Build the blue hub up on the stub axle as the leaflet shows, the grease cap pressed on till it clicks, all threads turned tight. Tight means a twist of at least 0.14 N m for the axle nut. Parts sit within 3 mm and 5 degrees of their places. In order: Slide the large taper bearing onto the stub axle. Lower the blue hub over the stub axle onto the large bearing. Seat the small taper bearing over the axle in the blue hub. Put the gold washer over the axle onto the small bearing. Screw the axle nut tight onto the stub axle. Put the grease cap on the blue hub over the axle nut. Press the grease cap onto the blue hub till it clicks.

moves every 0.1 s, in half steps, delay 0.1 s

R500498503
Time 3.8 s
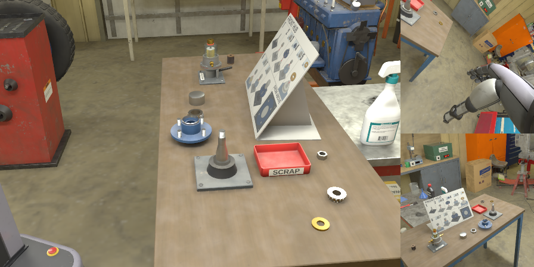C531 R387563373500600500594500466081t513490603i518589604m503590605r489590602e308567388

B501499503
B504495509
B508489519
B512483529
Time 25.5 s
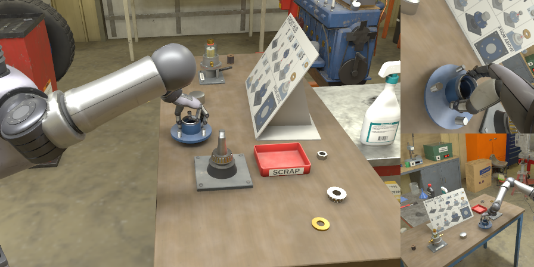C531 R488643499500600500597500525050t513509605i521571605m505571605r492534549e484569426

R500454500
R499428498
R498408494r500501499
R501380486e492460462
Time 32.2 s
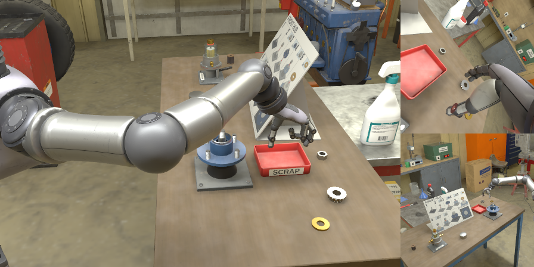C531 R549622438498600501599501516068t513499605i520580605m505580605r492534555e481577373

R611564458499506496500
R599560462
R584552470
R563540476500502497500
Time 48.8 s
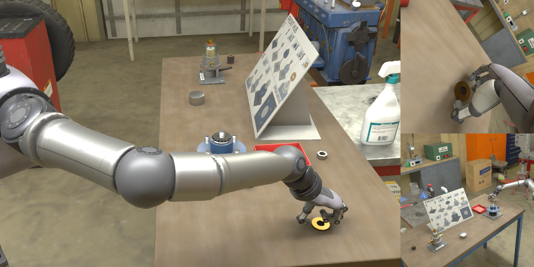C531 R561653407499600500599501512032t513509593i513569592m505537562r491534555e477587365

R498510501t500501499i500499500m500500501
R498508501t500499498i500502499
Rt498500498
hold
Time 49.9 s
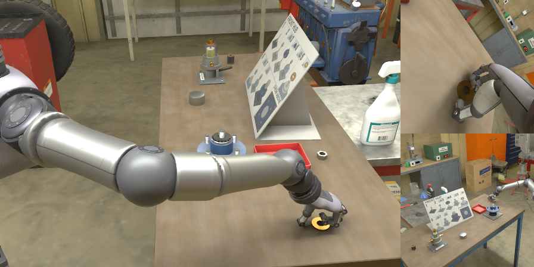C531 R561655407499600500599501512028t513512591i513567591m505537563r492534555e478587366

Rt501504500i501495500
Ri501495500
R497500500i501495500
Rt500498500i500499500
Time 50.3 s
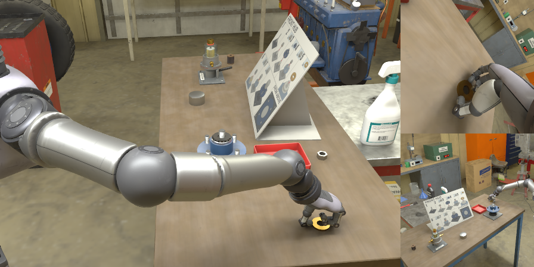C531 R561655407499600500599501512021t513516591i514562591m505537563r492534555e478587365

Rt500501499i500497499m500500499r500500499
Rt500505498i500495498m500500497r500500497
R498500501t500508498i501493498
R497500503t500506499m500500497
Rt500508499i501491498m500500497r500500498
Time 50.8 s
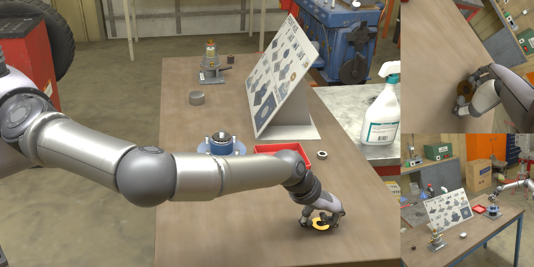C531 R561655406499600500599501511020t513516590i514561591m505537560r492534553e478587365

Rr500500498
Rt501508498m500500497r500500498
hold
Rm500500497r500500498
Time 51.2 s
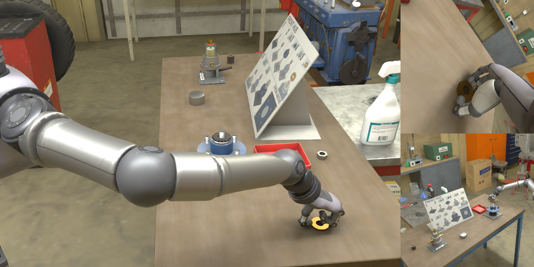C531 R561655407499600500599501512020t513516591i514561591m505537557r492534550e478587365

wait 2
R500500500m500501498r500501498
R500498500
R500494500
R498488501
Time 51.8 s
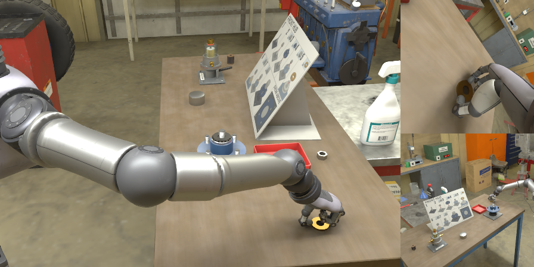C531 R561655407499600500599501512020t514516591i514561591m505538553r492535547e478587365

R497478503t500508498r499501499
R495466504
R491452508
R483436517
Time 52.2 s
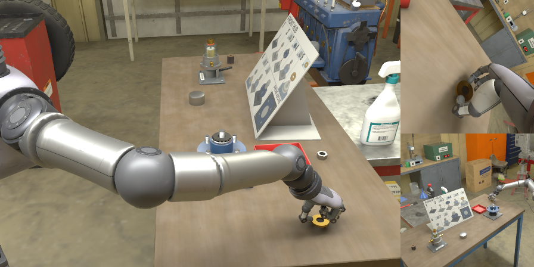C531 R561651407499600500599501511020t514516591i514560592m505538553r491536547e477587365

R467424530
R452414542
R436410558
R425412567
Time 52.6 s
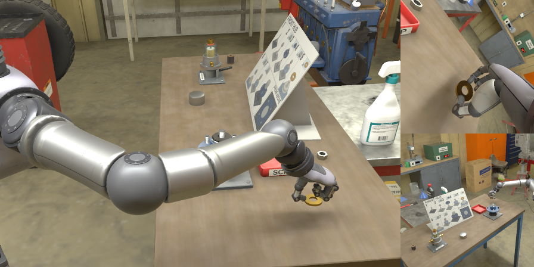C531 R556639412499600500599501511020t514516591i514560592m505538553r491536546e475588361

R419418575
R414424579
R411430581
R408436584500502500500
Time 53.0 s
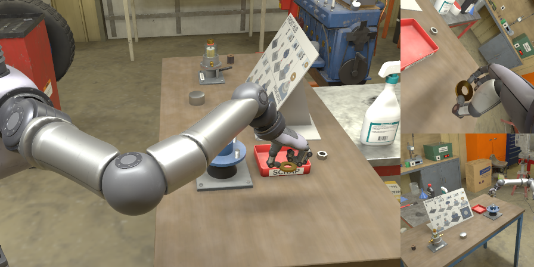C531 R542625424499600500599501511020t514516591i514560592m505538553r491536546e474587360

R407442585
R405446586
R404452587
R404460587
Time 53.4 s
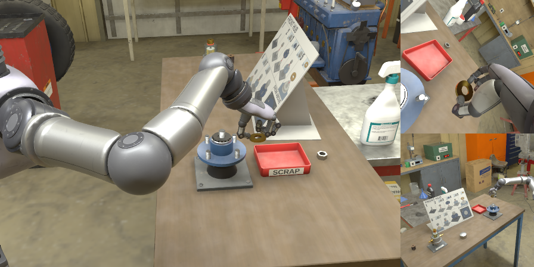C531 R527616438500600500599500510020t514516591i514560592m505538553r491536546e476581364

R413472580
R425484570
R446502550
R463512533e509490524
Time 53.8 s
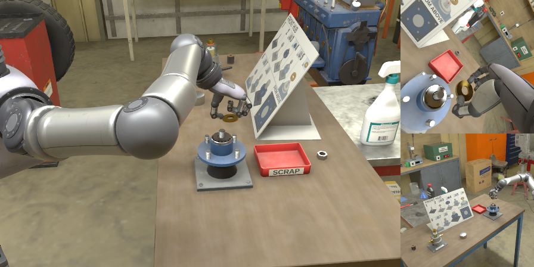C531 R513611451500600500599500510020t514516591i514560592m505538553r491536546e479571372

R480512517
hold
hold
hold
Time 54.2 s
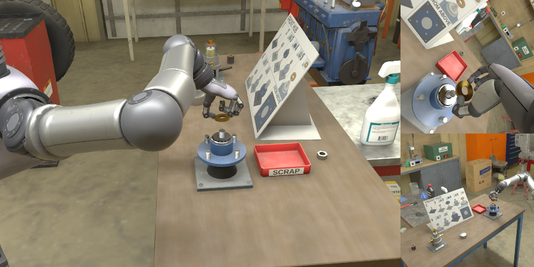C531 R509613454499600500599501510020t514516591i514560592m505538553r491536546e480570375

R498516501508500506500
R498532501517500512500
R498542501517500512500
R498536501
R498526501
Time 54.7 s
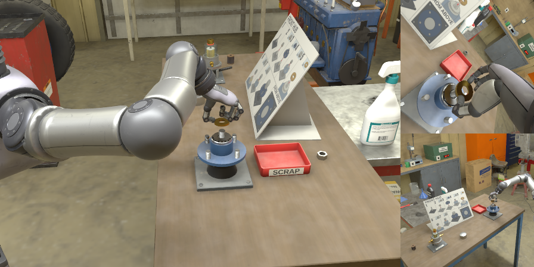C531 R509617454494600507599505511020t514516591i514560592m505538553r491536546e480573373

R498516501
R498512501
R498512501
R498514501t499508497
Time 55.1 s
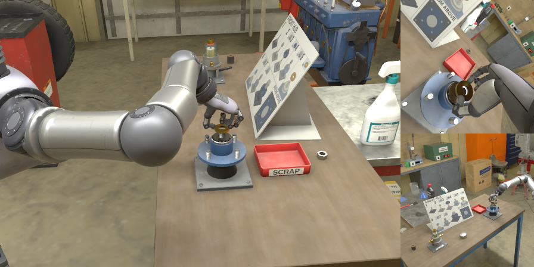C531 R509621454493599508599506511020t514516591i514560592m505538553r491536546e480574372

R498516501
R498516501
R497516500
R497512500
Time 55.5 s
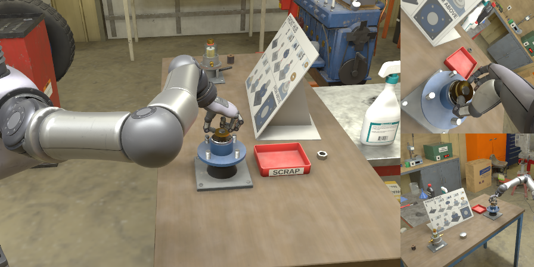C531 R509624454493599508599506511020t513516591i514561592m505538553r491536546e480575372

R498508501
R498504501
hold
hold
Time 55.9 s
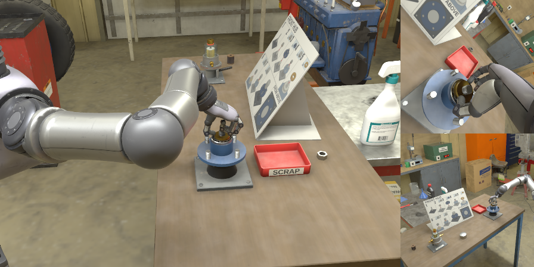C531 R509626454494599508599506511020t513516591i514561592m505538553r491536546e480575372

R498500501t500504499i501495499
R498496501t500500501i500499500
R498494501t500498500i500502500
R498490501t500497500i500503500
R498480501t499496500i499505500
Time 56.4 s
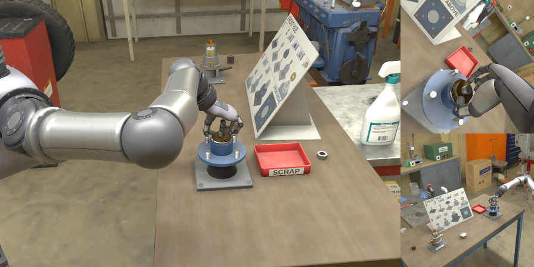C531 R509625454493599508599506511022t513515591i514561592m505538553r491536546e480575372

R498468501t499496500i499506500m500499503r500499503
R498448501500496500500m500500505r500499504
R504434499500490500500t500499499m500500505r500500506
R527434488499480498500t501500499m500500505r500499505
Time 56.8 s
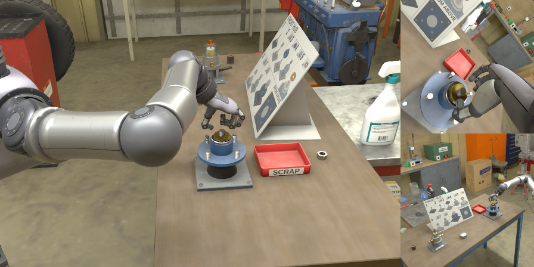C531 R509620454493599508599506512029t512511591i513567592m505537556r491535549e480574372

R552446478497468497500m500500504r500499504
R574472467498460494500m500499504r501499503
R586498463498456494500
R591518459498456494500
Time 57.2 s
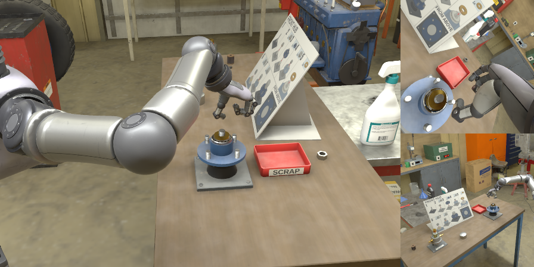C531 R518612450494600506595504529029t513511590i513568592m505537561r492534555e478575369

R589528460498456494500
R589534460498456494500
R587538461498456494500
R587542461496456493500
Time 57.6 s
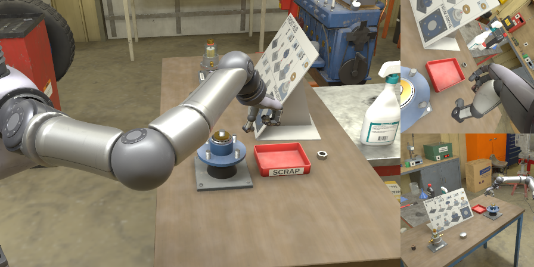C531 R534616444495600504585502553028t513511590i513568592m505536562r492534555e477580366

R574538467498462494500
R547524479498476494500
hold
hold
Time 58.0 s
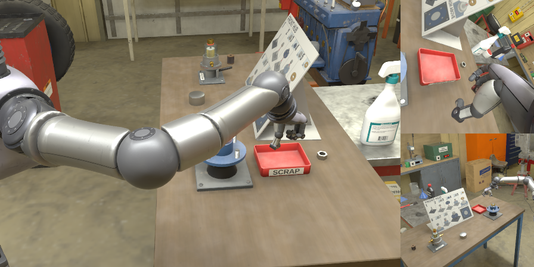C531 R545623438497600502573501568028t513511590i513568592m505536562r492534555e478581367

hold
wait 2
R500500500500502500500
R500500500500506500500
R502502499500512500500
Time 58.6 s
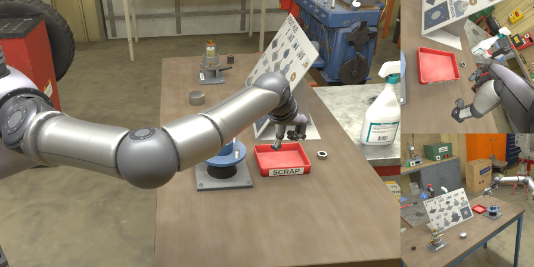C531 R546623438498600501573501569028t513511590i513568592m505536562r492534555e478581368

R503504497500516500500
R502504496500516500500
R503506495499518498500
R503508495499522498500
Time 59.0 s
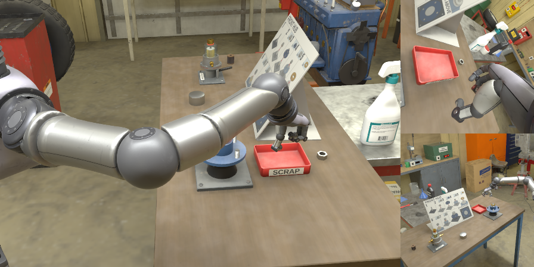C531 R546623438498600502578501563028t513511590i513568592m505536562r492534555e478581367

R506512492499530498500
R508514491499536498500
R508516488499542498500
R510516487499544498500
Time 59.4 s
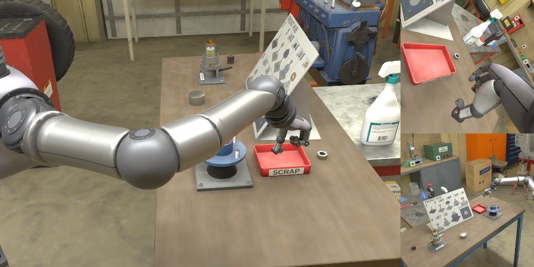C531 R548625436498600501587501550028t513511590i513568592m505536562r492534555e478581367

R511518485499546498500
R513516487499546498500
R510518487499546498500
R510514490499542498500
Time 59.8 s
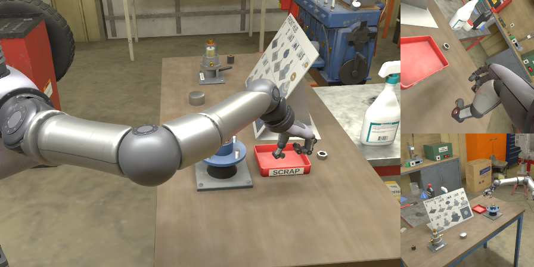C531 R550628434499600501597500526028t513511590i513568592m505536562r492534555e479580369

R508512491499536498500
R505508493500528500500
R503508495500520500500
hold
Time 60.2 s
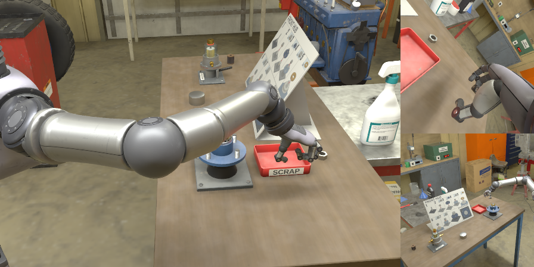C531 R551631432500600501600500504028t513511590i513568592m505536562r492534555e480579372

hold
hold
hold
B504501505
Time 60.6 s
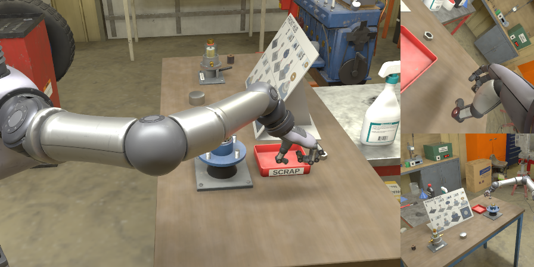C531 R552632431500600501600500499028t513511590i513568592m505536562r492534555e481578372

B514502519
B527504537
B534506547
B532506544
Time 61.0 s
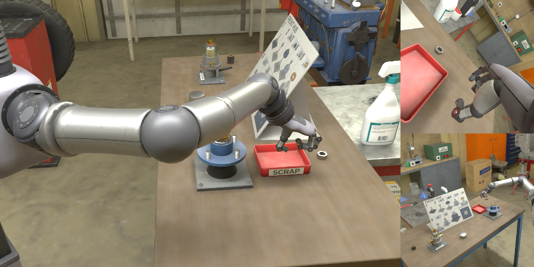C531 R555631448500600501600500506028t513511590i513568592m505536562r492534555e487578381

B522504530
hold
hold
hold
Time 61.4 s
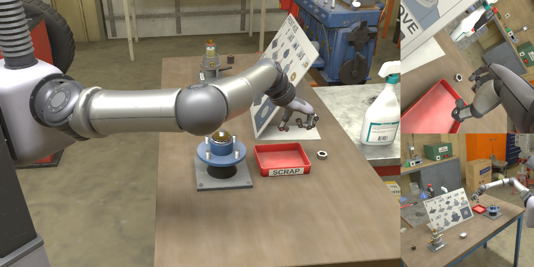C531 R559632468500600500599500513028t513511590i513568592m505536562r492534555e496578399

hold
hold
hold
hold
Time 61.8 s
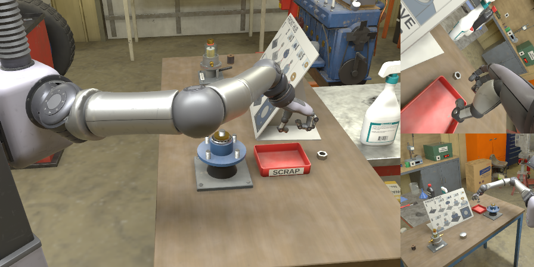C531 R558632467500600501599500513028t513511590i513568592m505536562r492534555e496578398

hold
R513504503
R531510506
R557520510
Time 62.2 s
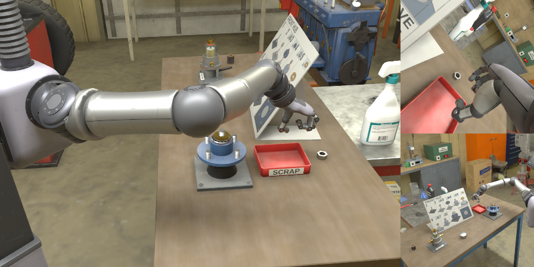C531 R559632467500600501599500513028t513511590i513568592m505536562r492534555e496578399

R573526513
R578526513
R571524511499500498500
R556518508
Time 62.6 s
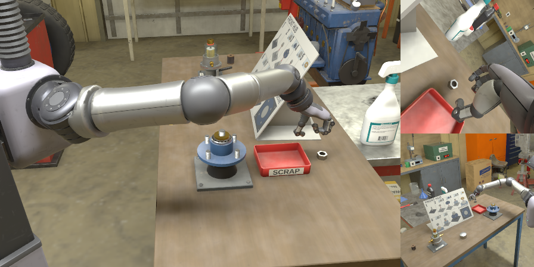C531 R571636469499600500599501513028t513511590i513568592m505536562r492534555e499577408

R539512507
R522506505
hold
hold
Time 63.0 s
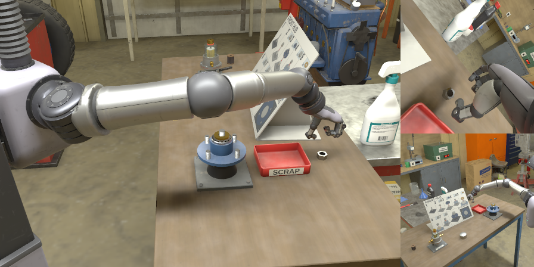C531 R578639470500600500599500513028t513511590i513568592m505536562r492534555e500579416

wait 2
Rt500500501i500501501
R497498500t501497506i499505507
Rt502490512i499513512
Rt499483512i500516511
Rt500482507i501513505
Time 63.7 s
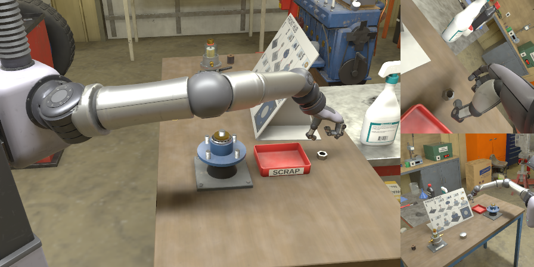C531 R578639470500600500599500513035t514508597i512574599m505536562r492534555e501579416

Rt500488501i501507500
Rt500494499
hold
Rt499499500
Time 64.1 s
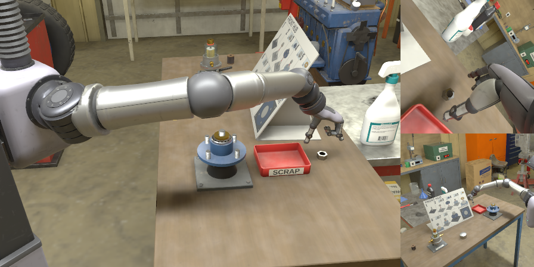C531 R578639470500600500599500513059t513490603i513585605m505536562r492534555e500579416

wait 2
R497516500500502500500t500502500i500499500
R497534500t500510501i500490500
R499546498t500512501i500489500
R500544500t500515501
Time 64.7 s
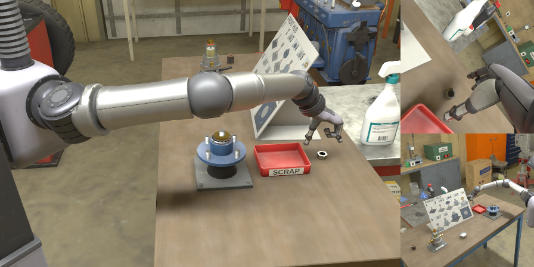C531 R578641470500600500599500512054t513492604i512582606m505536562r492534555e501580417

R497538500t500513500i500491499
R497530500t500513500i500489500
R497522500t500507500i500493500
R497514500t500504500i501496500
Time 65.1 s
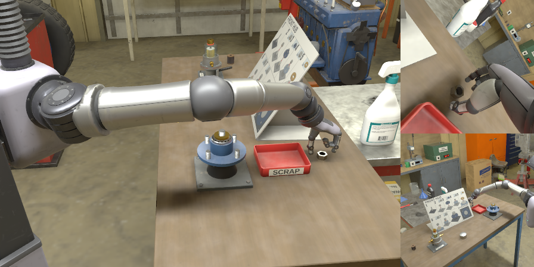C531 R578649470500600500599500512030t513509604i513568605m505536562r492534555e501582418

R497508500t499500500i500497500
Rt500502500
Rt500504500
R498498501t500505499i500495499
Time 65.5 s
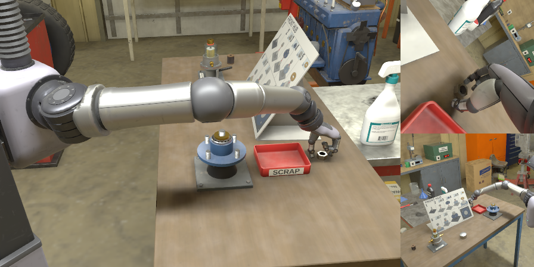C531 R578651470500600500599500512024t513513605i513563605m505536562r492534555e501583419

Rt500503500i500499500
Rt500504499i500496499
Rt500503500i500496500
Rt500504500
